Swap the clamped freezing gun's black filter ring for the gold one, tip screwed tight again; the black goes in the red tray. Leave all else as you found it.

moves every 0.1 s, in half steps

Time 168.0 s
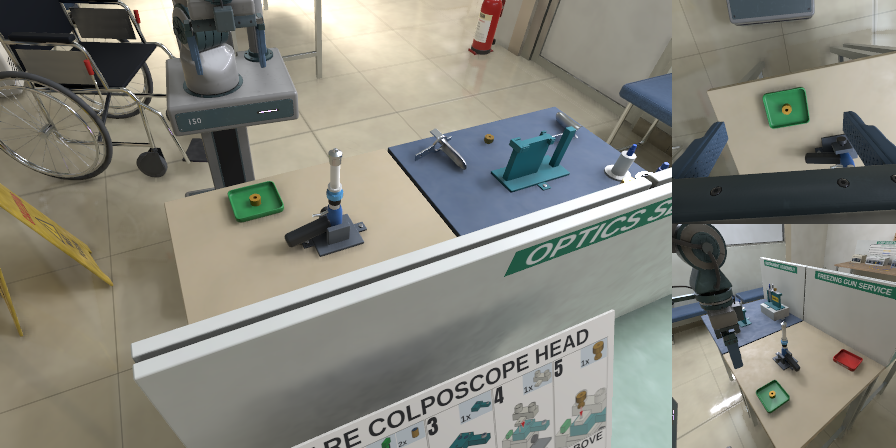C546 R447596447500600500596500528110e412512523

hold
B505500500
B518500500
B533500500
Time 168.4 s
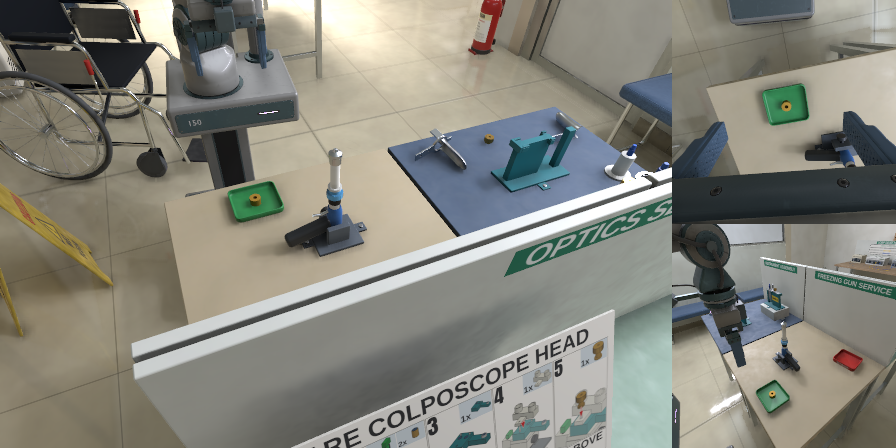C546 R449595444500600499596500528110e412512521

B542500500
B538500500
B524500500
hold
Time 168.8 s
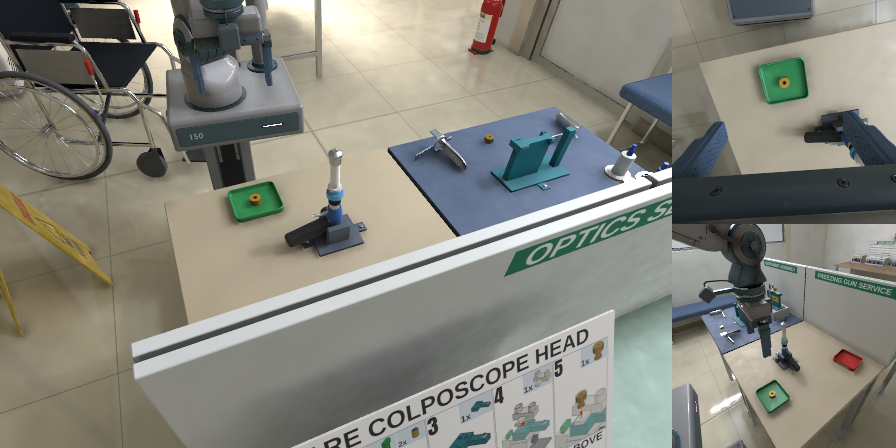C546 R453596430500600500596500528110e417512507

hold
hold
hold
hold
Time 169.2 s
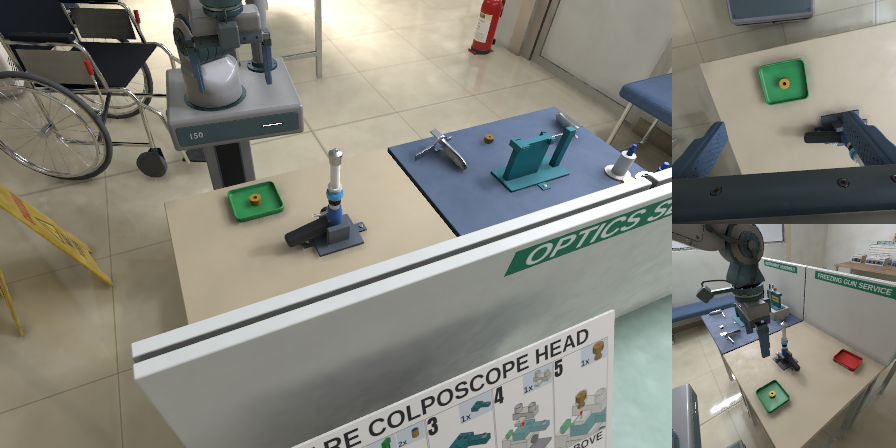C546 R452596431500600500596500528110e416512507

hold
R522502486500510500500
R546506468500522500460
R571510452500532500460
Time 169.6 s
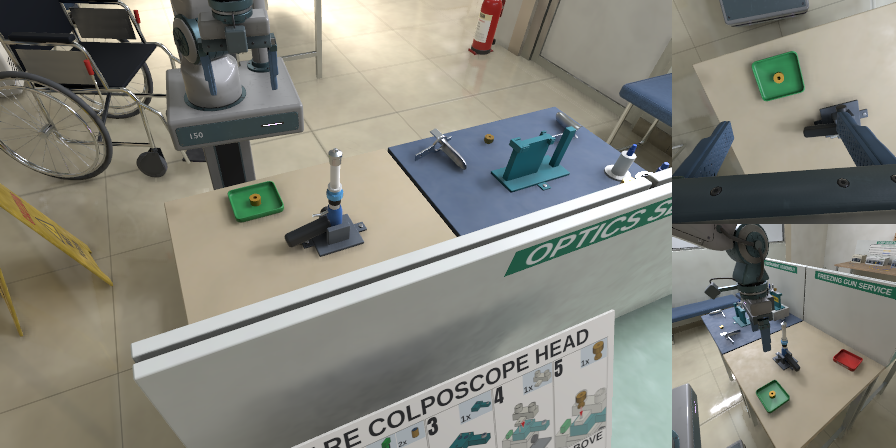C546 R458596426500600500598500519083e420512503

R581510445500536500460
R586512443500538500474
R587514441500540500500
R587512441500540500500
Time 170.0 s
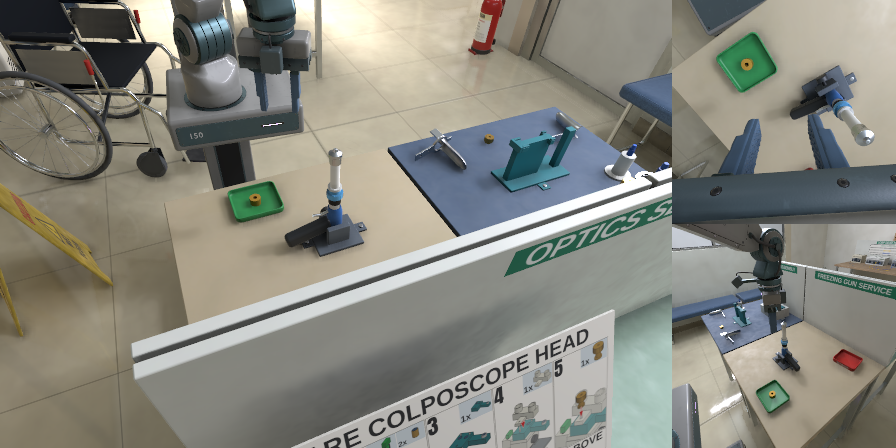C546 R476599415500600500600500490044e434516490

R584510442500540500500
R586510443498540499500
R584508444498538499500
R571506452498532499500
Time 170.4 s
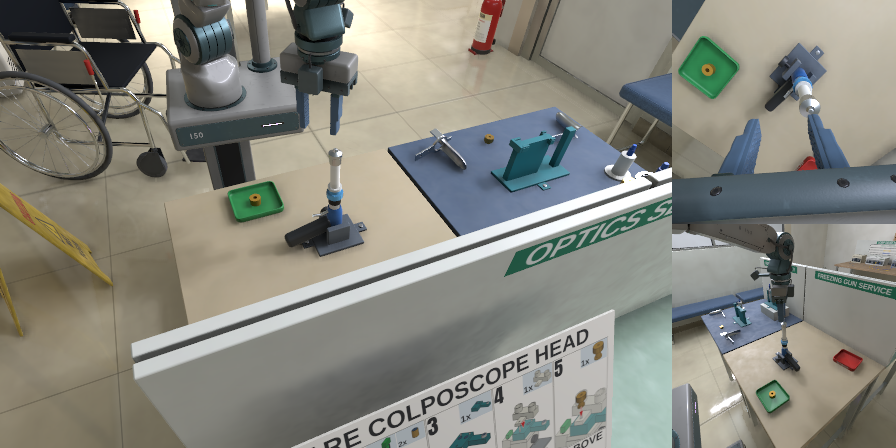C546 R494600403500600500593500464044e448523478

R553504463500532500500
R529502480498554499500
R510500493498582499500
R500498500498598499500
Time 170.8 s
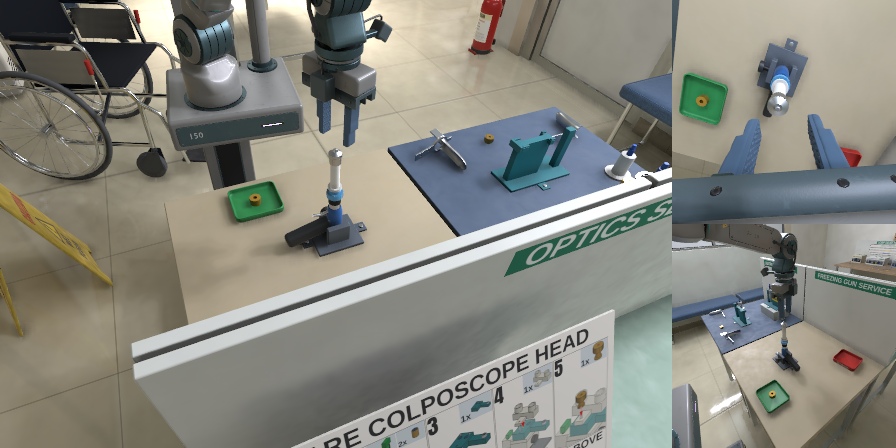C546 R499601400500600500568500427044e455528474

R498498499500600500500
R500500500500600500500
R500500500500602500500
R499500502500602500500
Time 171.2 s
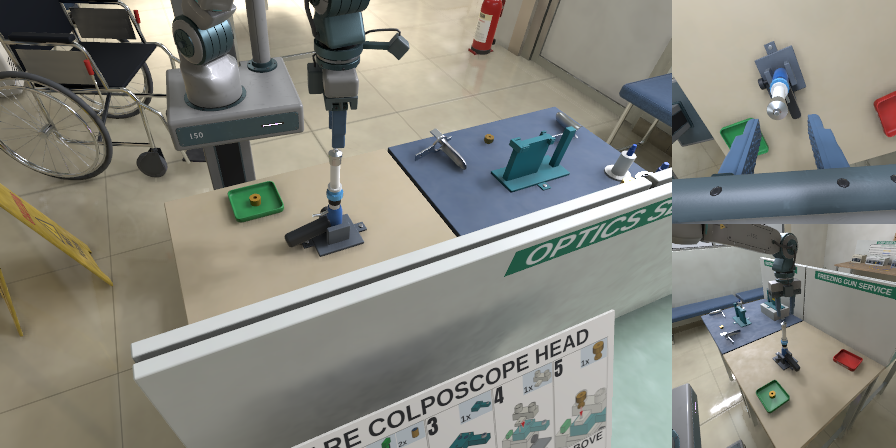C546 R499601399500600500502500400044e459529476

R500500500500600500500
R498500499499600502500e524508515
R500498500499602502500
R500500500497602501500
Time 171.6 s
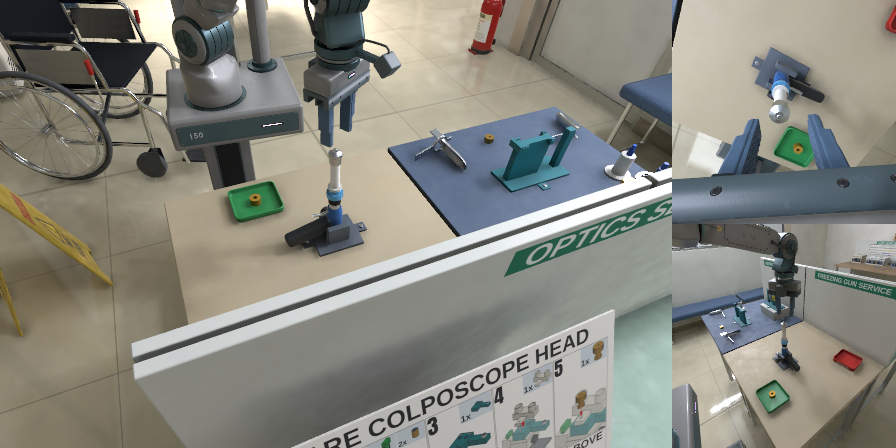C546 R499601399500600500435500424044e463531478

R500500500498594499500
R498500499500560500500
R500500500500524500500
hold
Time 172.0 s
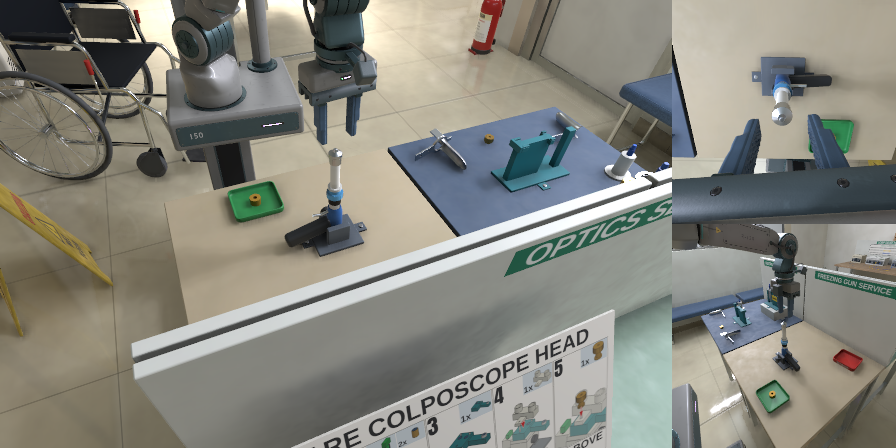C546 R499601399500600500412500452044e466532480

hold
hold
hold
R497520505
R497540512500502500500
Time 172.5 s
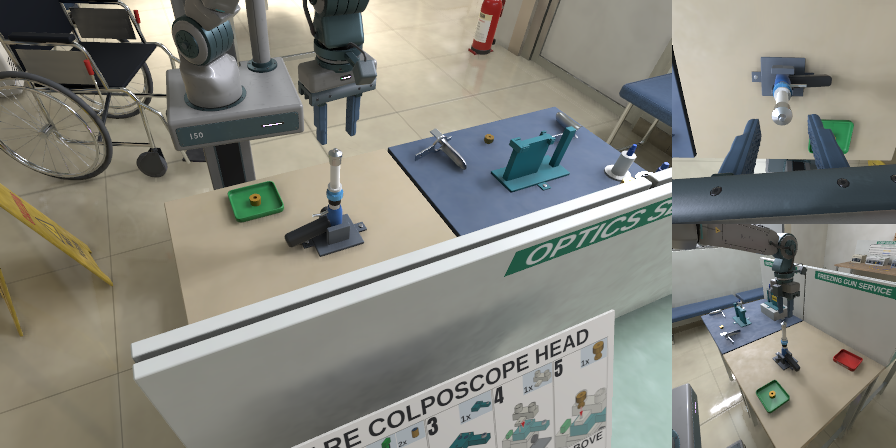C546 R499602400500600500413500451044e466531480

R499550513
R499550506500502500500
R499544502500502500500
R499536502
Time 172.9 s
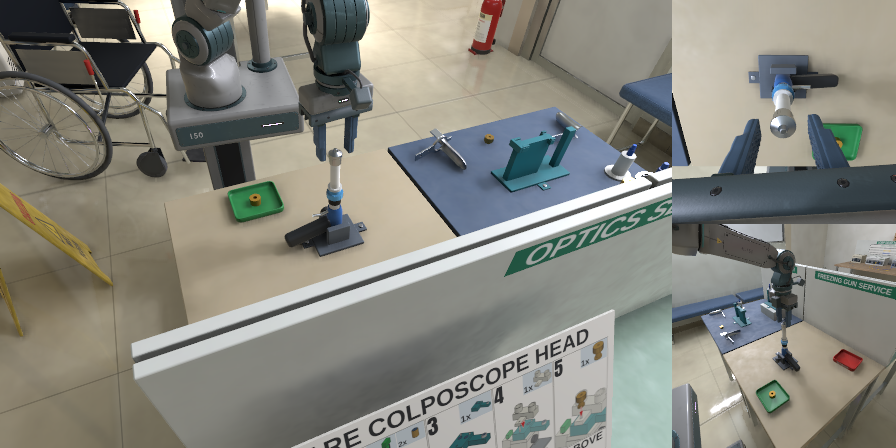C546 R499612401500600500412500453044e467532480

R499518502
hold
R500500500
R500500500500500500460
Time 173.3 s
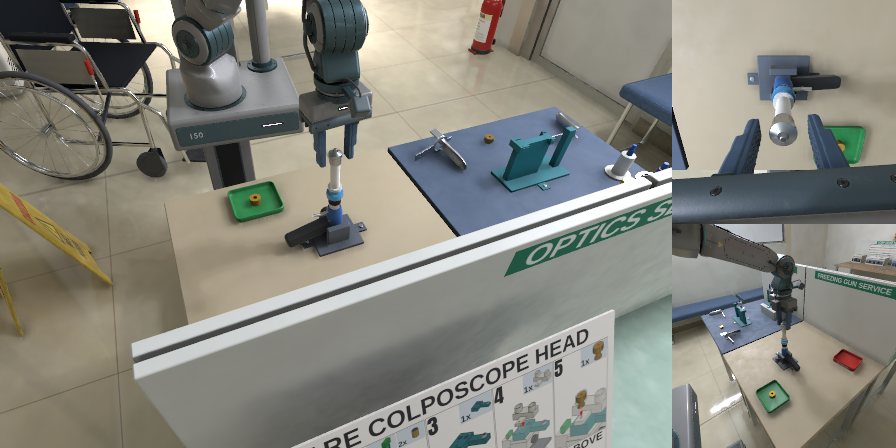C546 R499615401500600500412500453044e468533480

R500500500500500500460
R500500500500500500471
hold
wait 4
R500500500500454500500
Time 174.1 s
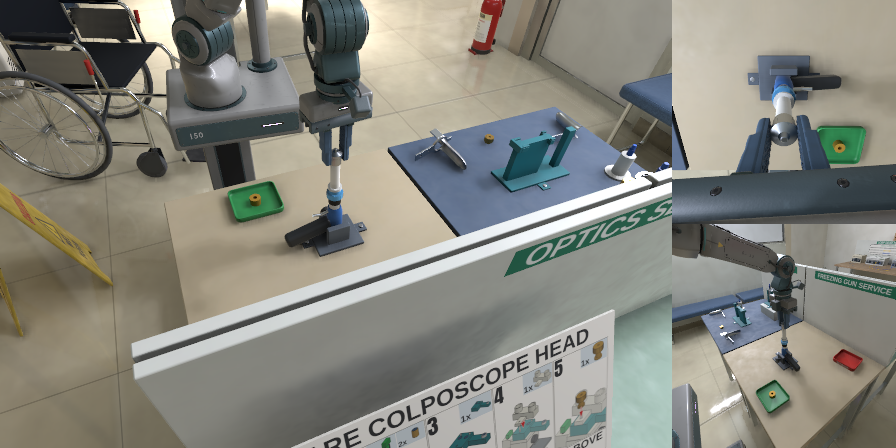C546 R499615402500600500412500453024e468533480

R500500500500410500500
R500500500500388500500
R500500500502386501500
R500500500502384501500
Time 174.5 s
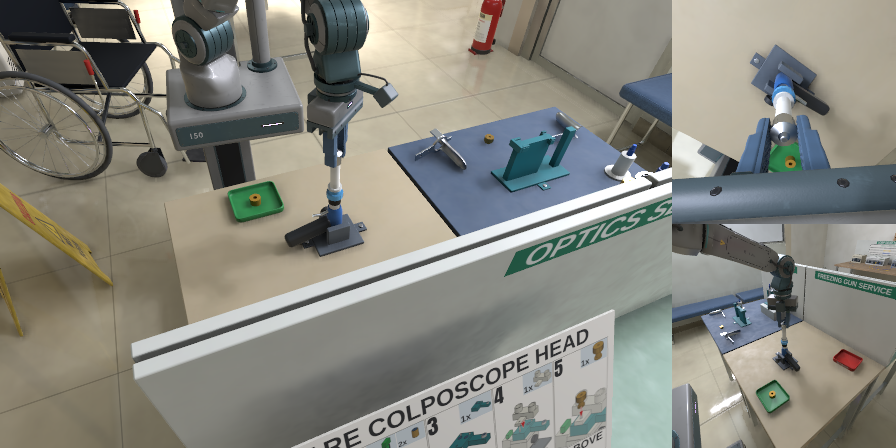C546 R499615401500600500464500407024e463531477

R500500500503384499500
R500500500503386499500
R500500500503386499500
R500500500503386499500
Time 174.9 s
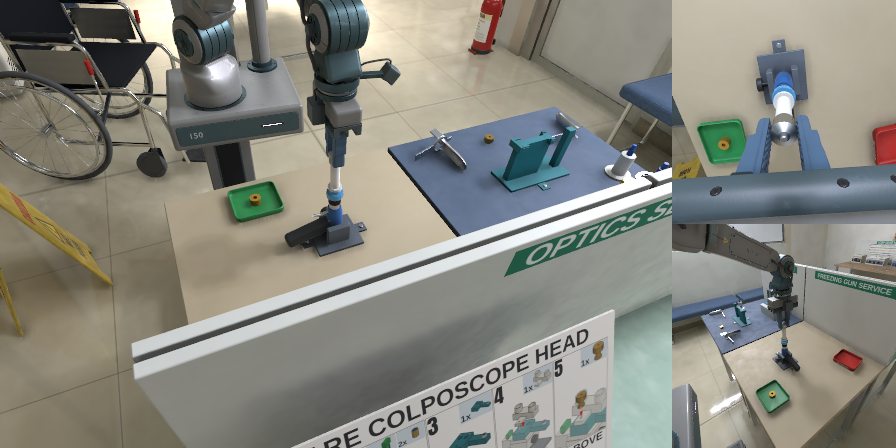C546 R499615401500600499544499410024e458529474

R500500500503386499500
R500500500503386499500
R499500502502386501500
R499500502502386501500
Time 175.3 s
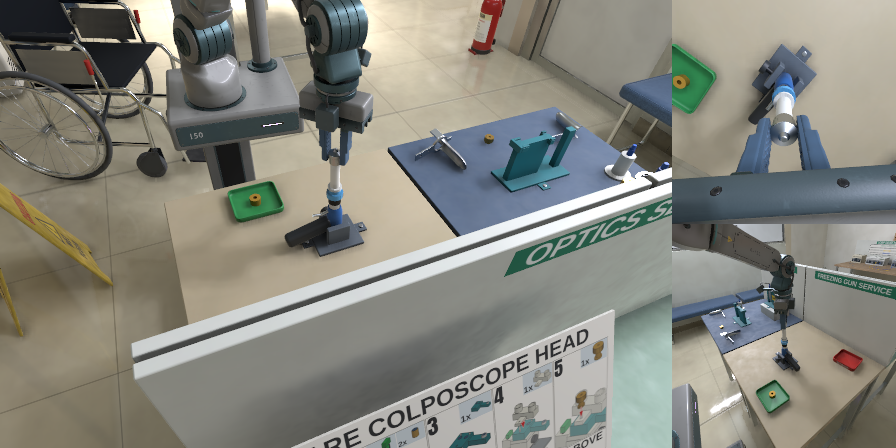C546 R499614401500600500595499470024e453529471

R499500502502386501500
R499500502502384501500
R499500502500384500500
R499500502500386500500e487500490
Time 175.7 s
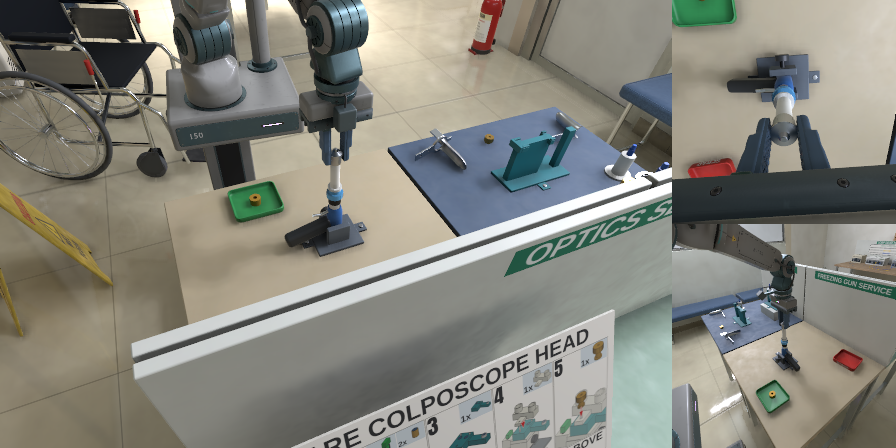C546 R499614401500600500587500549024e449528468

R499500502500386500500
R499500502500386500500
R499500502500386500500
R499500502500386500500
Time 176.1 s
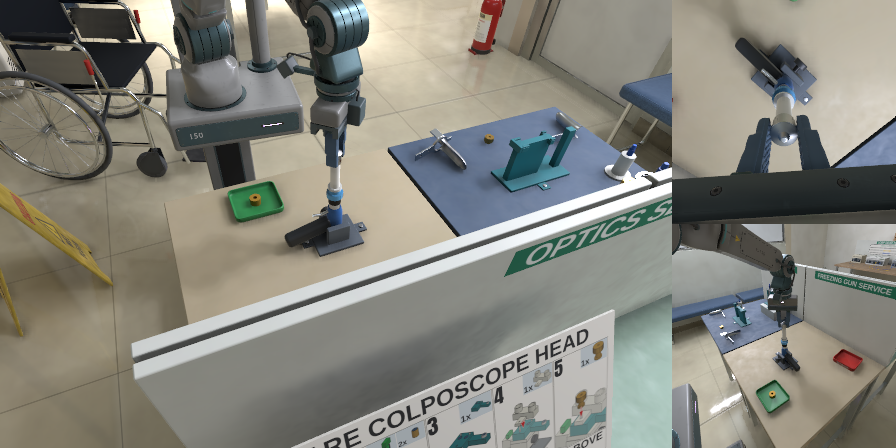C546 R499614401500600500524500597024e446528466

R499500502501384498500
R499500502501384498500
R499500502500386500500
R499500502500386500500
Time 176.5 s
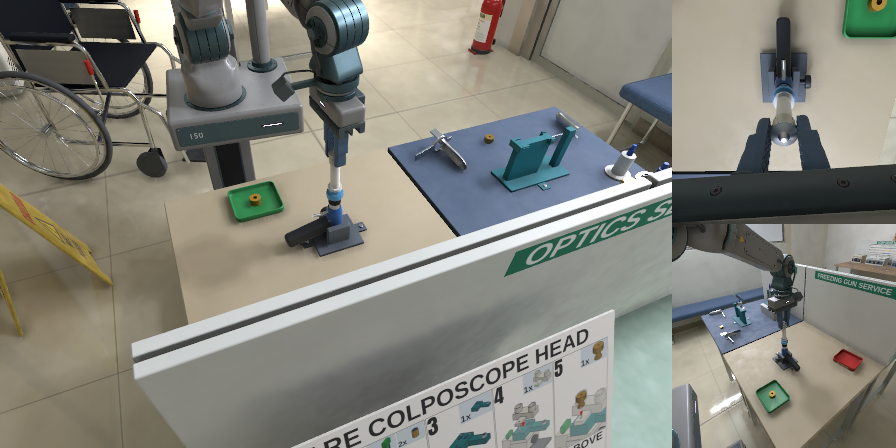C546 R499614401500600500445501584024e442529463

R500498500500386500500
R500498500500386500500
R500498500501386498500
R500498500501384498500
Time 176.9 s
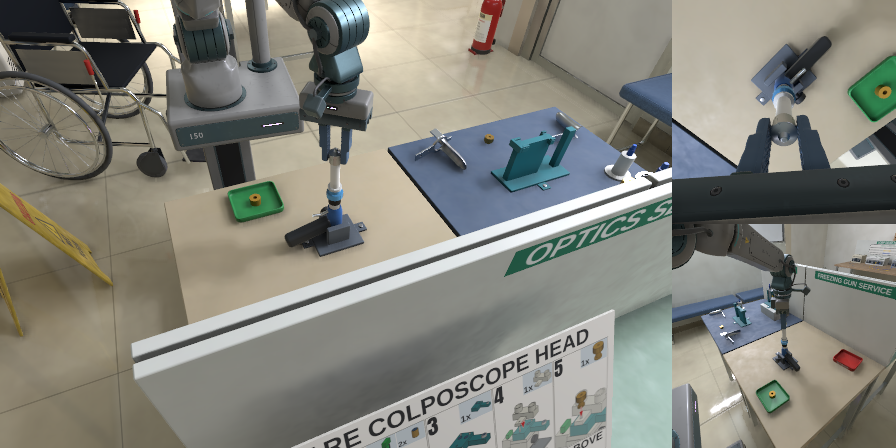C546 R499614401500600499402500517024e438530459

R500498500501384498500
R500498500501386498500e485506484
R500498500501394498500
R502498501501432498500
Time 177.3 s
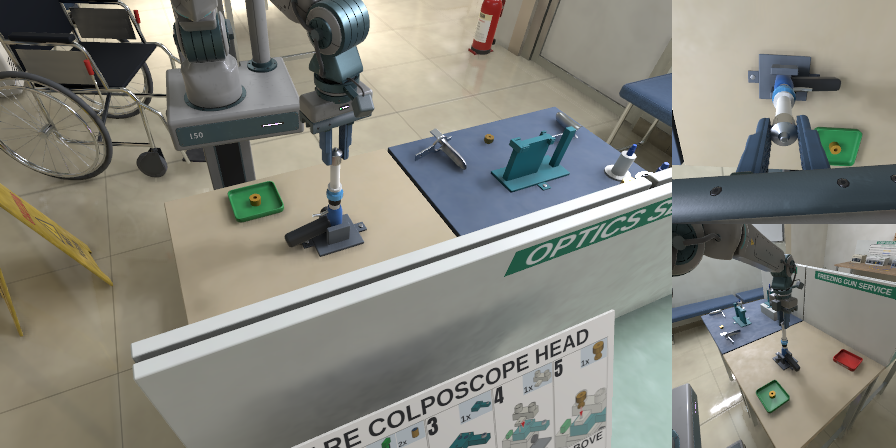C546 R499614401500600500419500441024e435531456

R502498501501472498500
hold
hold
R500498500501500498512
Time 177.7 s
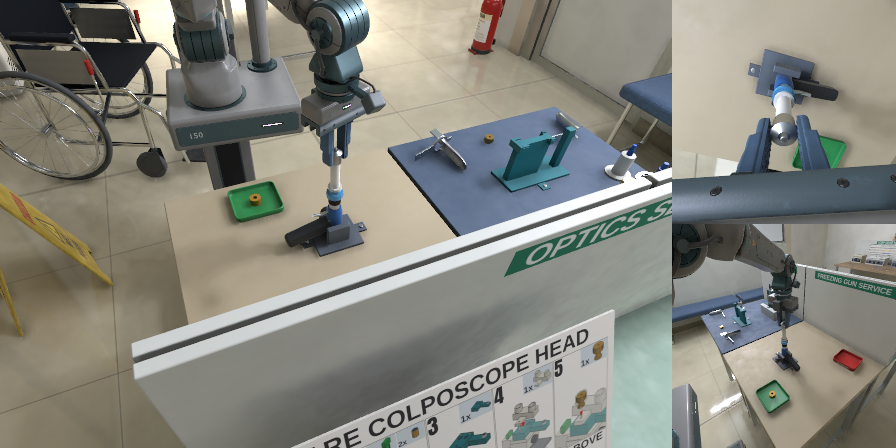C546 R499614401500600500427499432024e434532455

hold
hold
hold
R500500500500508500500
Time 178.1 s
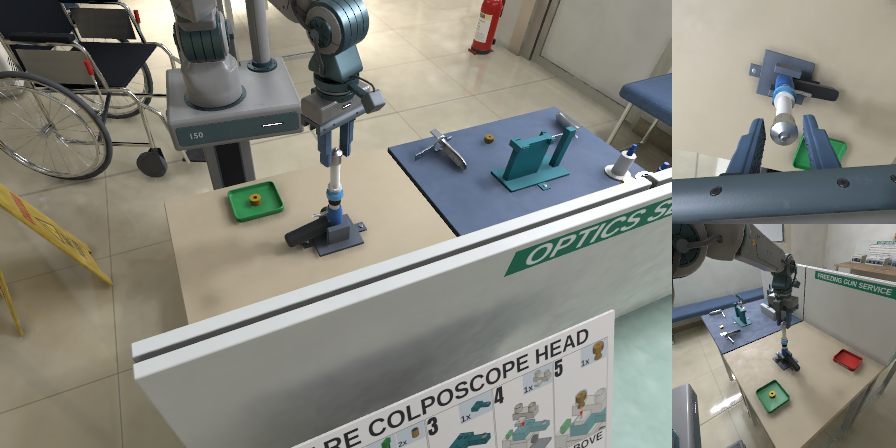C546 R499614401500600500427500432036e434531455

R499502502500546500500
R499500502500588500500
R500500500502610501500
R500500500501614503500
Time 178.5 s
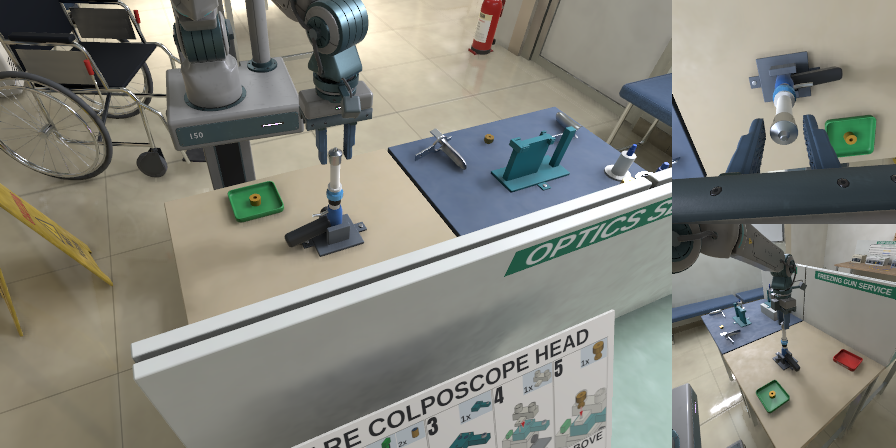C546 R499614401500600500403500476036e436530458

R500502500499614502500
R500500500499614502500
R500498500500614500500
R500500500500614500500
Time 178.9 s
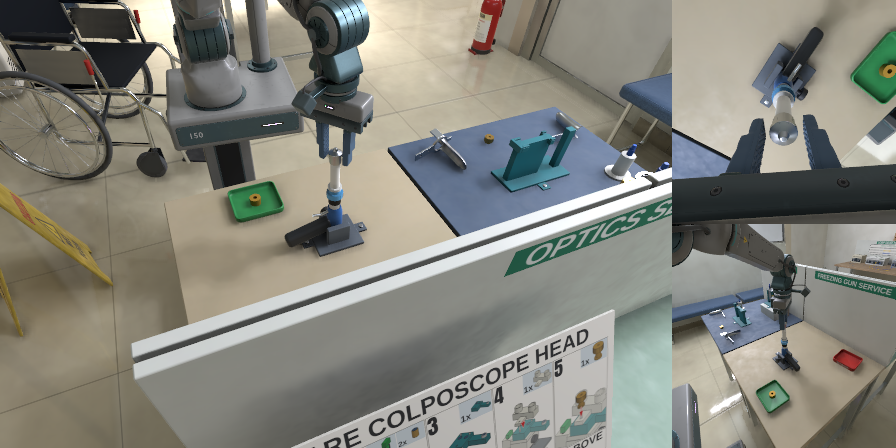C546 R499614401500600500416500555036e441529461

R500500500499614502500
R500500500499614502500
R500500500500614500500
R500500500500614500500
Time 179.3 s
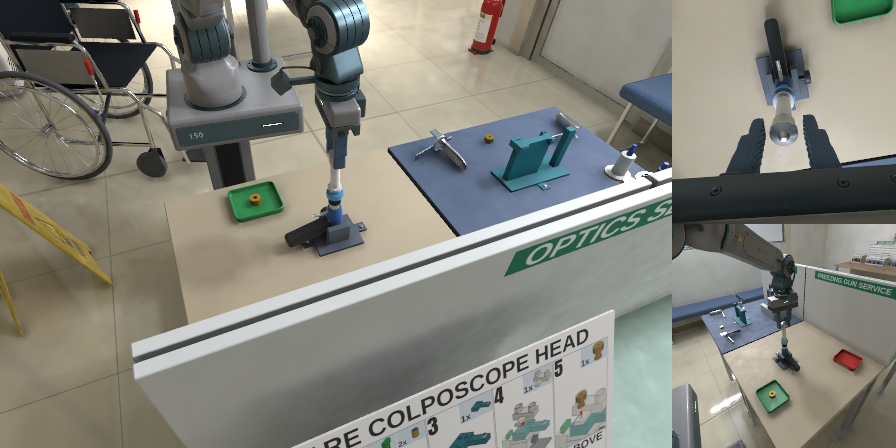C546 R499614401500600500482500598036e444528465

R498500499500614500500
R500500500500614500500
R500500500500614500500
R500500500501614503500
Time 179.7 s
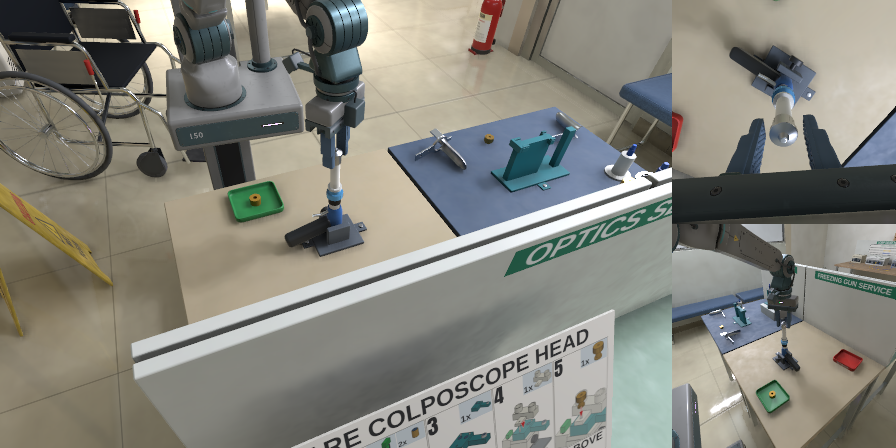C546 R499614401501600500560500580036e448528468

R500500500501614503500
R500500500500614500500
R498500499498614499500
R498500499500614500500
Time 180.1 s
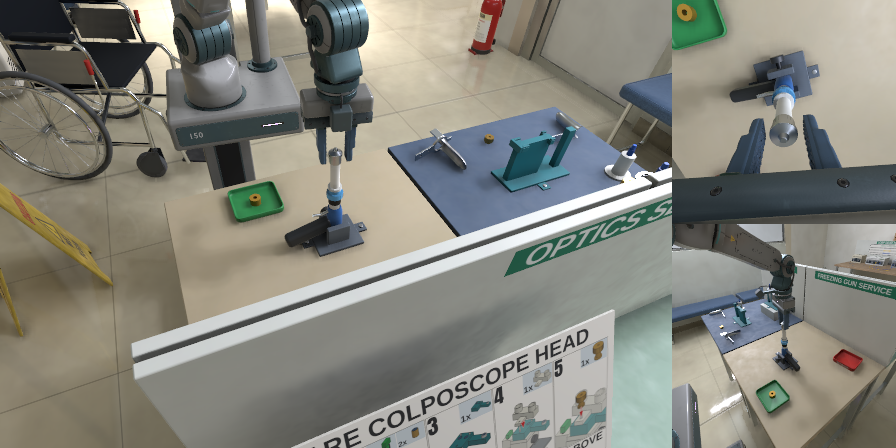C546 R499614401500600500599500512036e452528470

R500500500500614500500
R500500500500614500500
R500500500499614502500
R500500500499614502500
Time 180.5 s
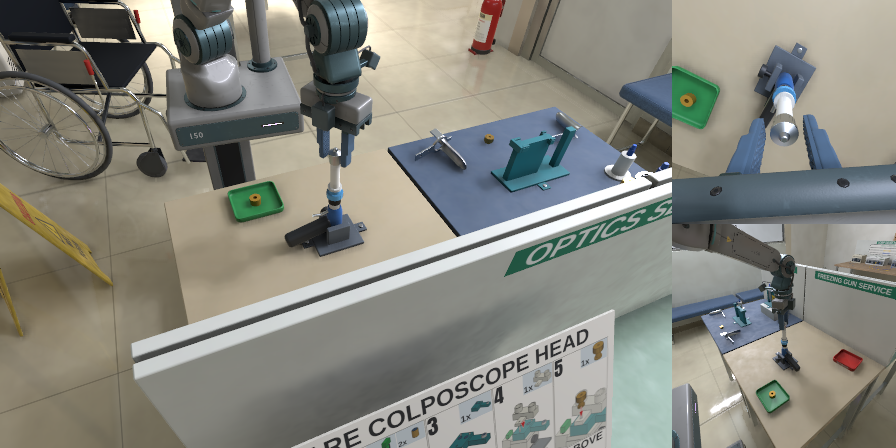C546 R499614401500600500577500436036e456529473

R500500500500614500500
R499500502500614500500
R498500499500616500500
R500500500500616500500
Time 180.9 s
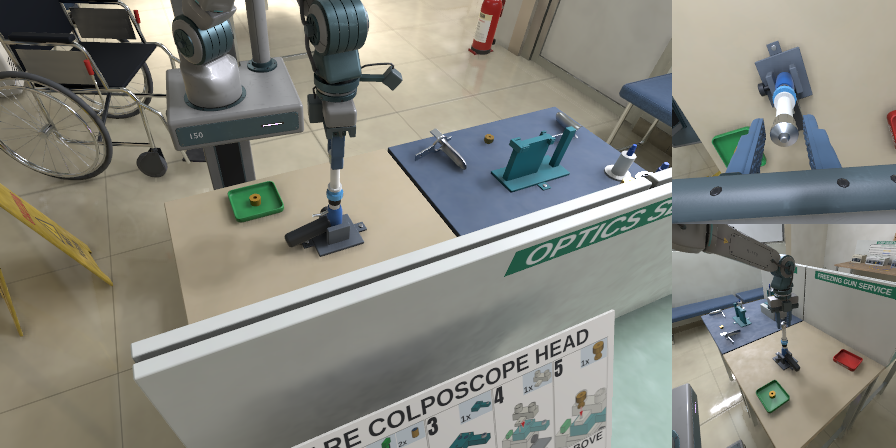C546 R499614401500600500505500400036e460530476

R500500500500614500500e529510518
R500500500499614502500
R502500501499614502500
R500500500500606500500
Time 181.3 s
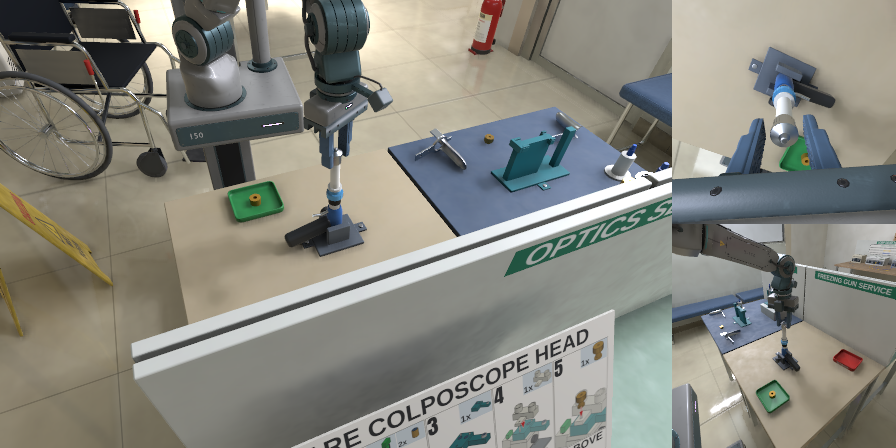C546 R499614401500600500431500428036e466532479

R498500499500568500500
R500500500500528500500
hold
R500500500500500500465
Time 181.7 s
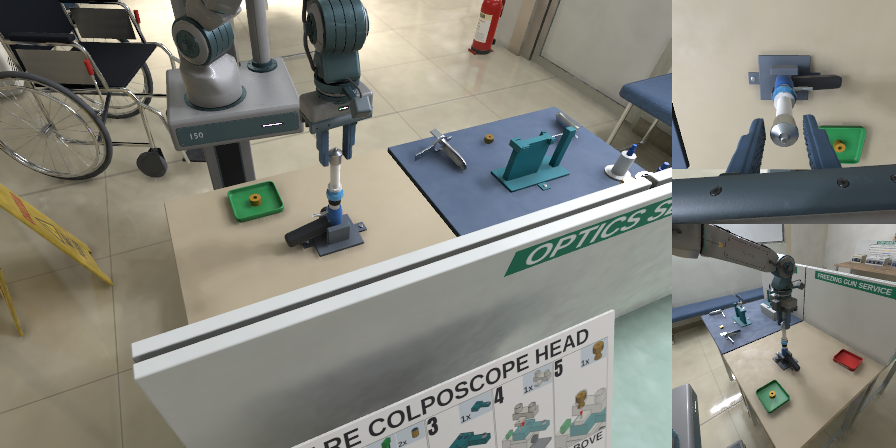C546 R499615402500600500412500453036e468533480

hold
hold
hold
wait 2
R500500500500454500500
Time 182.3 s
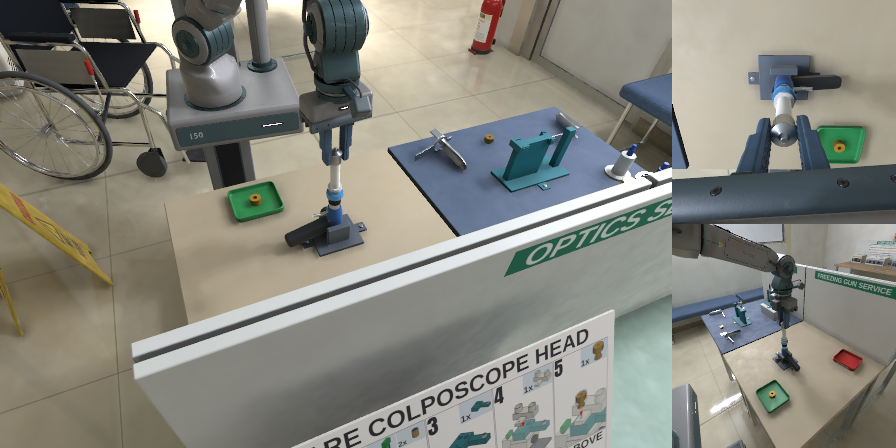C546 R499615401500600500412500453023e468533480

R500500500500408500500
R500500500500386500500
R500500500500386500500
R500500500500386500500
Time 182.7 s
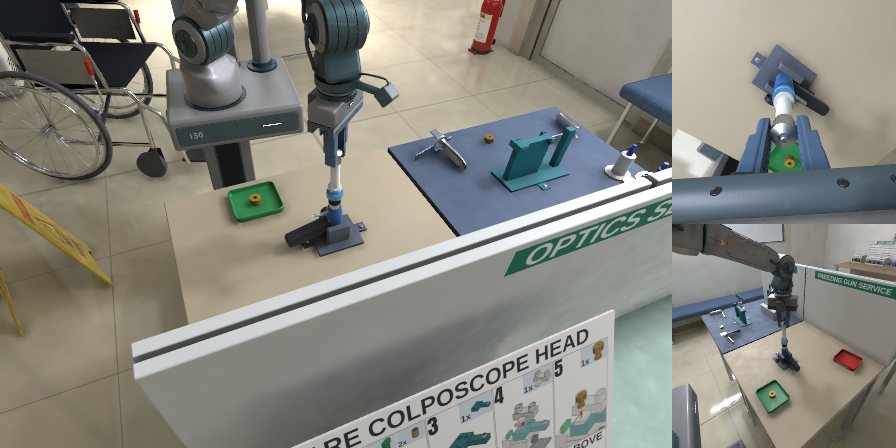C546 R499614401500600500465500406023e463531477

R500500500501386498500
R500500500501386498500
R500500500501386498500
R500500500501386498500
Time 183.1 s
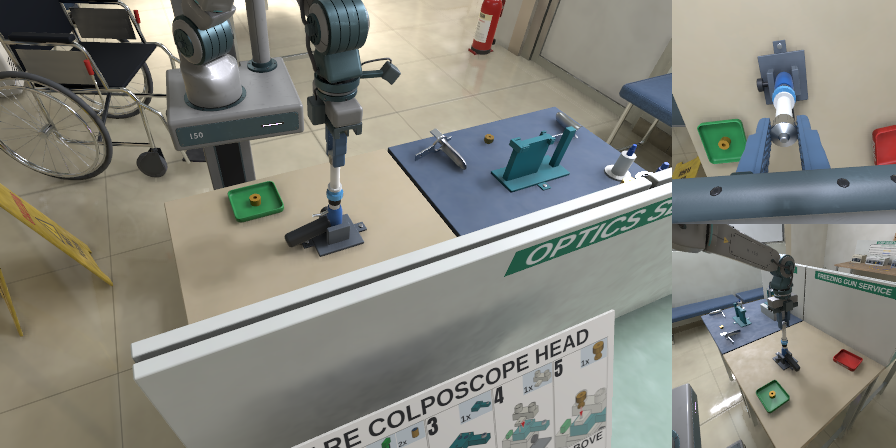C546 R499614401500600500544500410023e458529474

R500500500501386498500
R500500500502386501500
R500500500502386501500
R500500500502386501500
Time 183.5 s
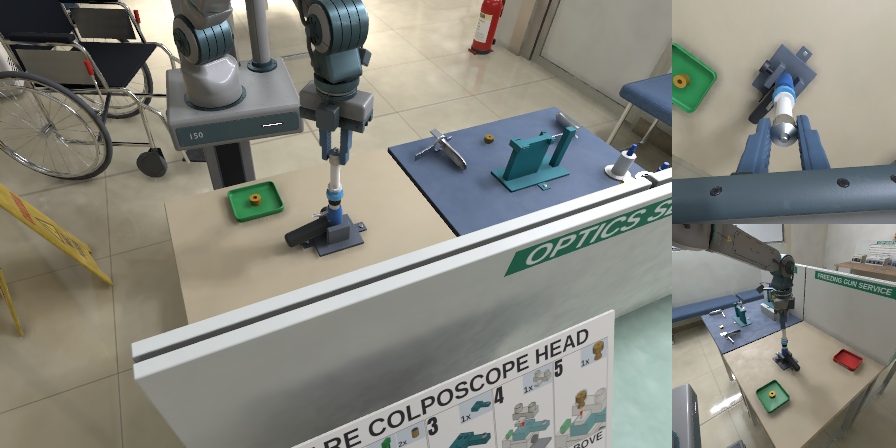C546 R499614401500600500596500470023e454529472

R500500500502386501500
R500500500502386501500
R500500500501384498500
R500500500501384498500
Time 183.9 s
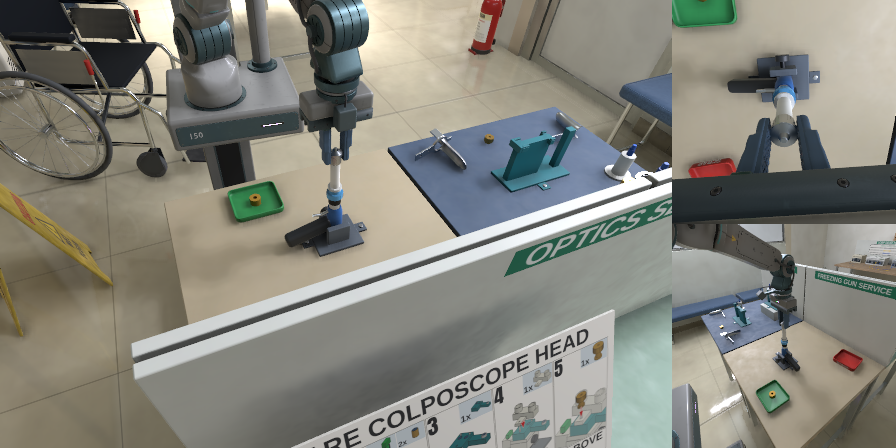C546 R499614401500600500587500550023e450528469

R500500500501386498500
R500500500501386498500
R500500500501386498500
R500500500503386499500e488502488
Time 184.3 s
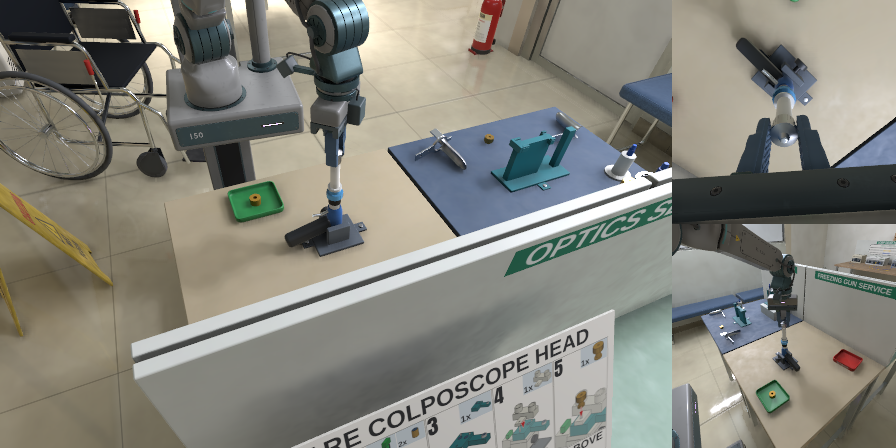C546 R499614401500600499523501597023e446528466

R500500500503386499500
R500500500503386499500
R500500500503386499500
R500500500503386499500
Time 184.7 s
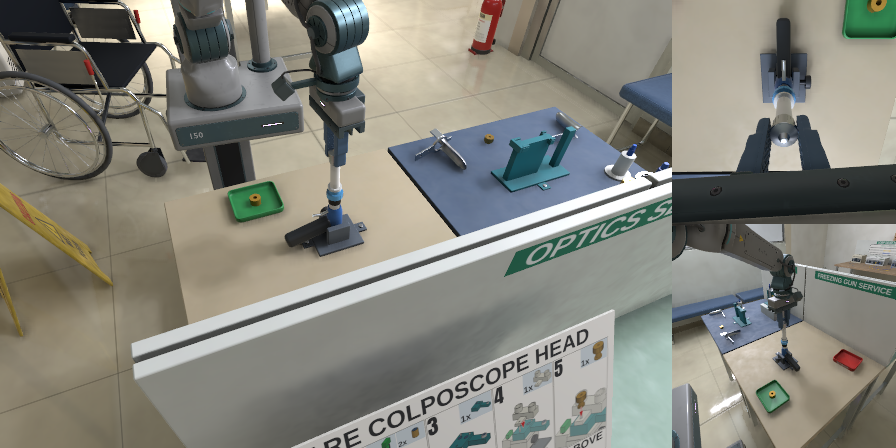C546 R499614401500600499445501584024e443529463

R500500500503386499500
R500500500500386500500
R500500500500386500500
R500500500501386498500
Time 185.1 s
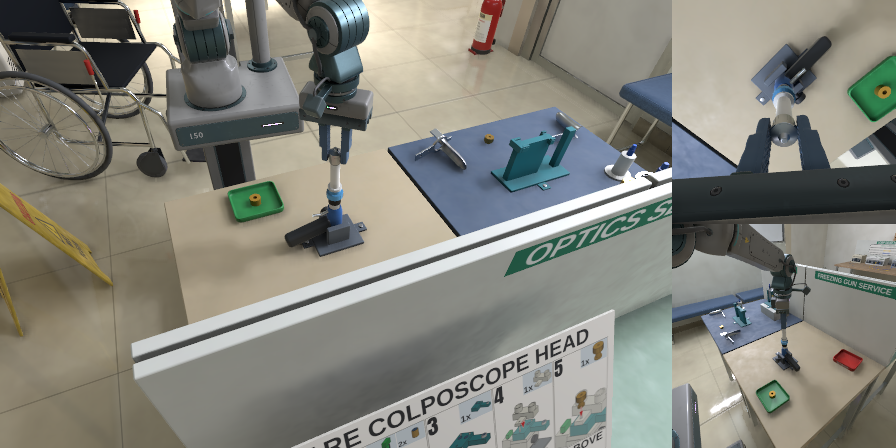C546 R499614401500600500402500517023e439530460

R500498500501386498500
R500498500501386498500
R500498500501392498500
R500498500501430498500
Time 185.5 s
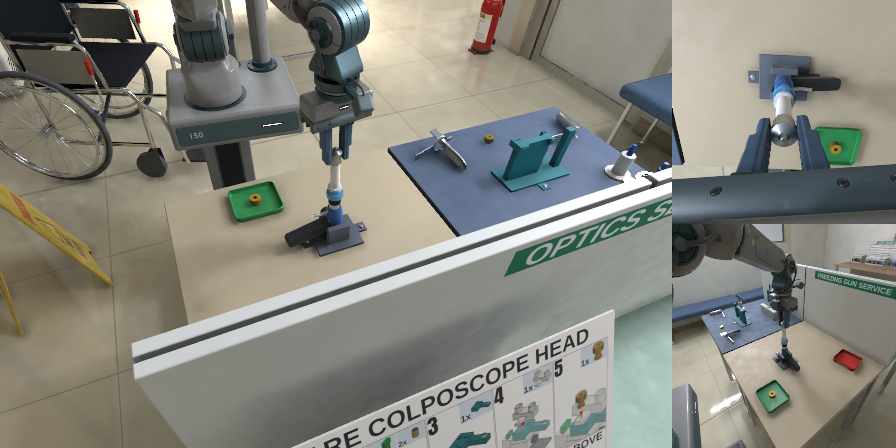C546 R499614401500600500419500441023e434531456

hold
R500498500501496498500
hold
R500498500501500498512
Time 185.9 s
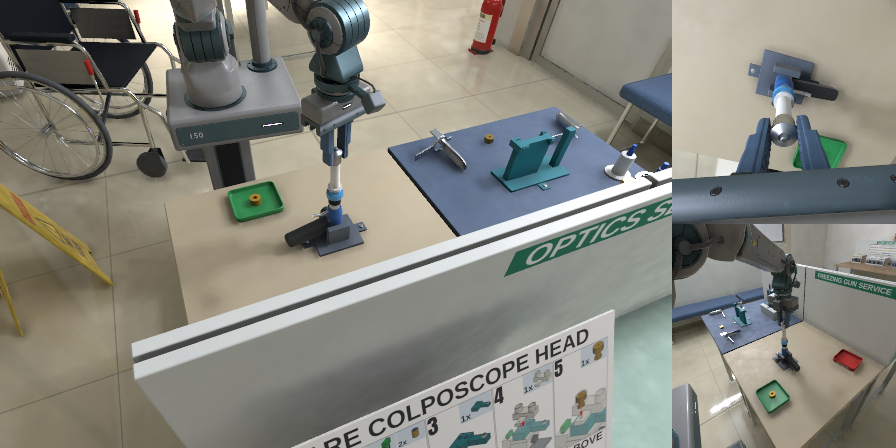C546 R499614401500600500427500432023e434532455

hold
hold
hold
R500502500500508500500
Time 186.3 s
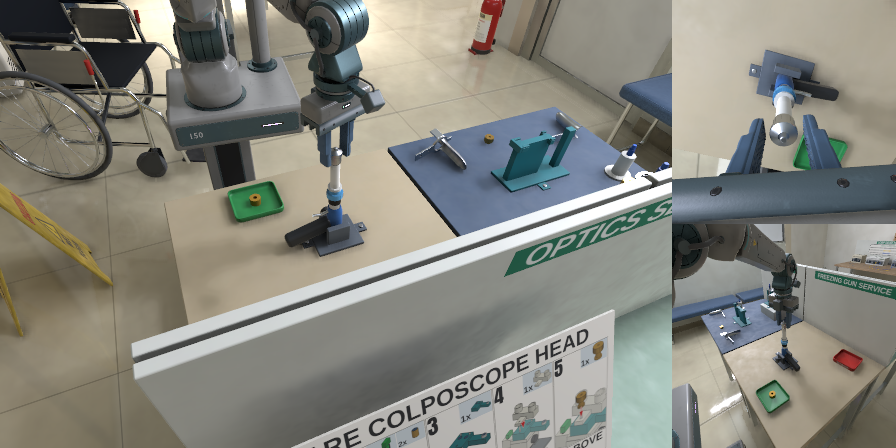C546 R499614401500600500426500432035e433532455

R500502500500546500500
R500500500500586500500
R500500500502608501500
R500500500501614503500
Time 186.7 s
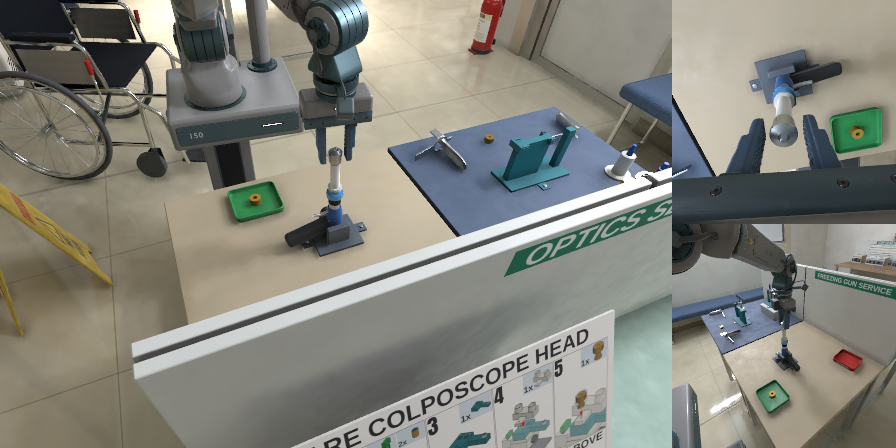C546 R499614401500600500401500486035e436531457

R500500500499614502500
R502498501499614502500
R499500502500614500500
R500500500500614500500
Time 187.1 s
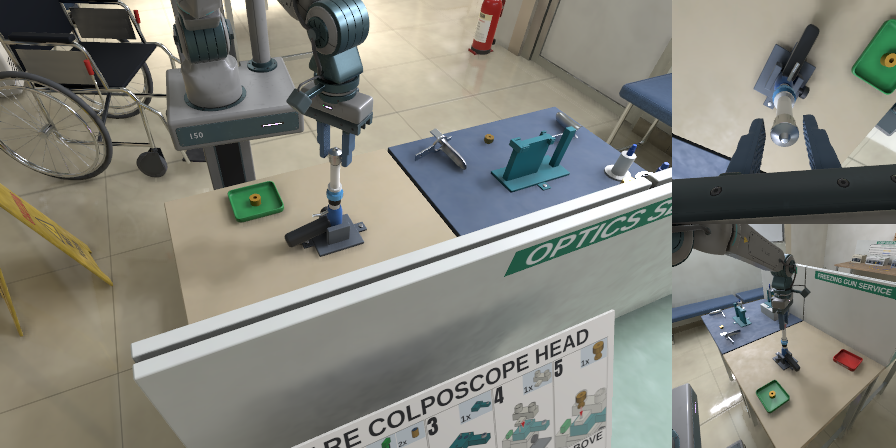C546 R499614401500600500422500563035e440529461

R500500500499614502500
R500500500499614502500
R500500500500614500500
R498500499500614500500
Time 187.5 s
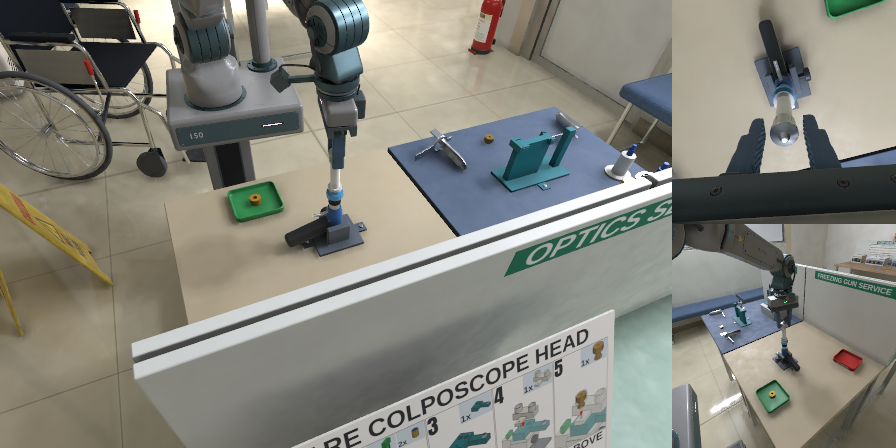C546 R499614401500600500492500600035e444529464

R498500499502614501500
R500500500502614501500
R500500500499614502500
R500498500499614502500
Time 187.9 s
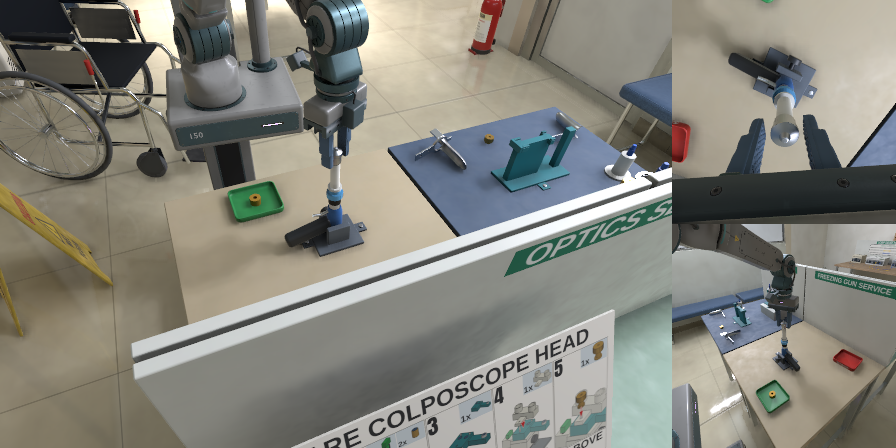C546 R499614401500600500567500574035e448528467

R500500500500614500500
R500500500500614500500
R499500502499614502500
R500500500499614502500
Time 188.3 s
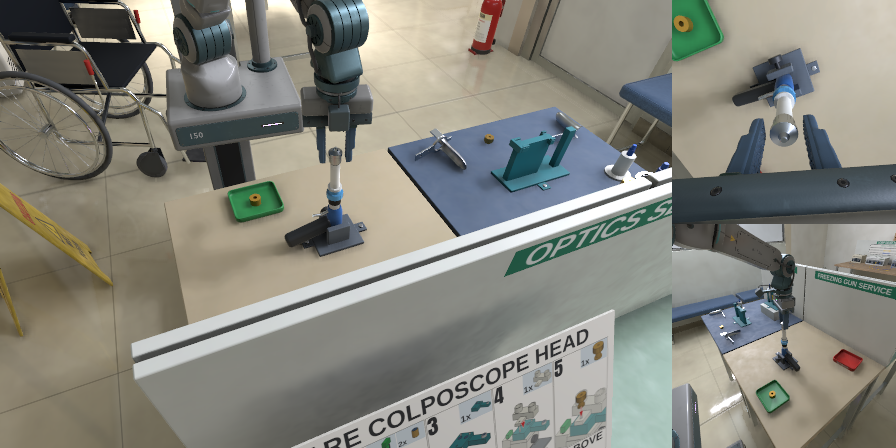C546 R499614401500600500600500502035e452528470

R500500500500614500500
R498500499500614500500e525504518
R500500500500614500500
R502500501499614502500
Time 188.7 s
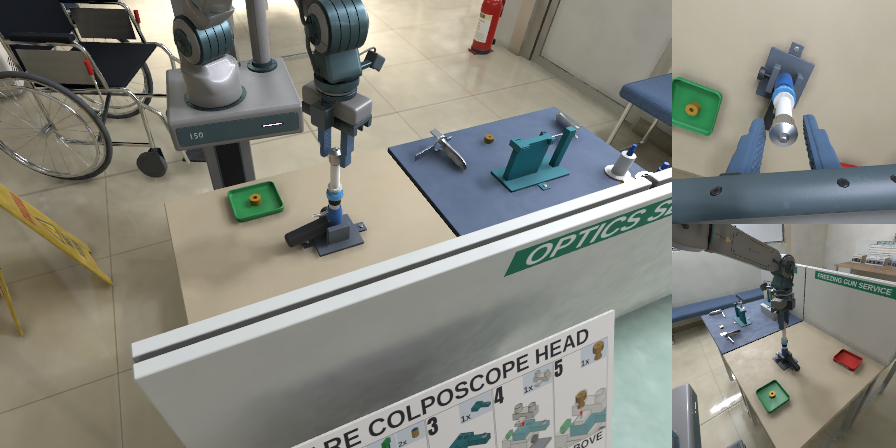C546 R499614401500600500570500428035e456529473

R500500500499614502500
R498500499500614500500
R500500500500614500500
R500500500500614500500
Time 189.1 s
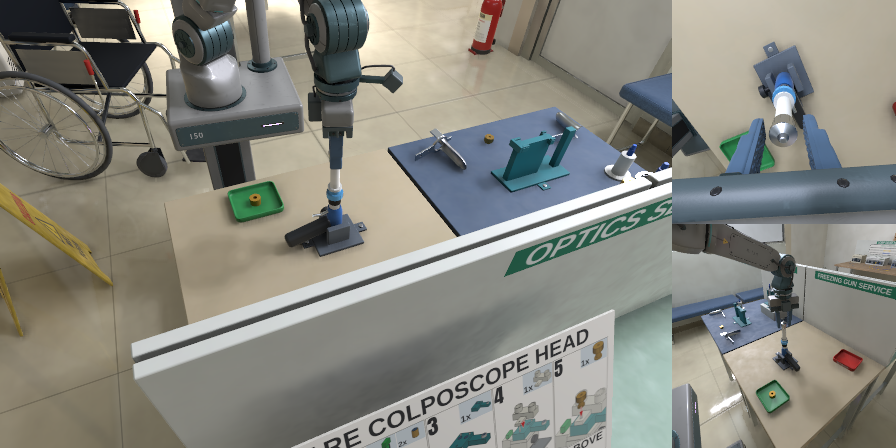C546 R499614401500600500495500400035e461530476

R500500500499614502500
R499500502499614502500
R500500500497614501500
R500500500498606499500
